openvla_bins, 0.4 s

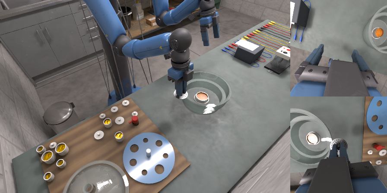R 151 -22 702, 15 75 65, -77 50 -39, 12. L 353 -303 887, 32 81 50, -70 55 -44, 94. Base. Camera 663, -5 -66 -75

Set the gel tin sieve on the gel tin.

192 100 149 127 127 127 18 128 128 128 128 128 128 255 128 128 128
